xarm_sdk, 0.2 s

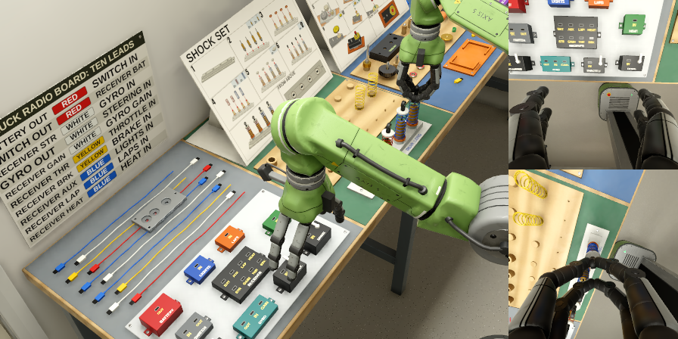R 515 -196 129, 0 0 -100, -94 -34 0, 1, tips 18 -9 146, 18 8 146, -18 6 145, -18 -4 146. L 472 311 152, 0 0 -100, 0 -100 0, 126, tips 18 74 147, 18 -74 147, -18 -74 147, -18 74 147. Base. Camera 117 815 910, 49 -54 -69, -79 -61 -8
right.set_servo_cartesian([515.3, -195.6, 129.2, 179.9, 0.1, -70.0])
right.set_gripper_position(8)
right.move_thumb(18.0, -9.1, 145.8)
right.move_index(18.4, 8.0, 145.8)
right.move_middle(-18.4, 5.8, 145.2)
right.move_ring(-18.4, -3.9, 145.5)
left.set_servo_cartesian([471.6, 310.7, 151.6, 179.9, -0.1, 0.0])
left.set_gripper_position(850)
left.move_thumb(18.4, 74.0, 146.6)
left.move_index(18.4, -74.1, 146.5)
left.move_middle(-18.4, -74.1, 146.5)
left.move_ring(-18.4, 74.1, 146.5)
base.move(0.0, 0.0, 0.0)

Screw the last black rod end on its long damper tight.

right.set_servo_cartesian([524.6, -195.5, 129.5, 180.3, 0.0, -100.5])
right.set_gripper_position(0)
right.move_thumb(18.0, 11.4, 134.2)
right.move_index(18.4, -22.0, 127.1)
right.move_middle(-18.4, -22.4, 127.0)
right.move_ring(-18.4, 25.2, 126.3)
base.move(0.0, 0.1, 0.0)
